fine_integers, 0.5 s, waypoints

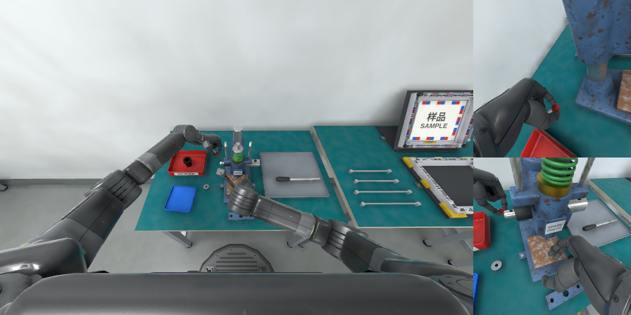R 358 8 829, 12 42 -90, 74 -64 -20, 44, tips 15 17 124, 24 76 125, 6 77 126, -10 40 66, -21 39 60. L 585 102 815, -8 -13 -99, -76 65 -2, 4, tips 15 -33 124, 17 -60 125, 6 -44 67, -10 -40 59, -21 -40 54. Base. Head 0 52. Camera 70 0 1444, 61 0 -79, 0 -100 0
35756,816,82909,-25341,-11036,-4100,4449,1490,1692,12438,2380,7629,12522,597,7654,12551,-980,4036,6628,-2147,3879,5985,58454,10180,81511,12590,-27397,1235,387,1521,-3299,12388,1694,-5986,12523,631,-4387,6716,-967,-4004,5944,-2119,-3980,5371,0,0,0,-12,9084

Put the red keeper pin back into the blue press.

35771,865,82882,-25347,-11035,-4095,4449,1428,1669,12436,2377,7631,12520,598,7686,12550,-983,3992,6602,-2129,3875,5993,51162,9849,91470,11360,-18092,6822,0,1701,-4839,11912,1850,-4463,11977,632,-4388,6368,-968,-4114,5729,-2121,-4081,5139,-6,5,1,-17,9080
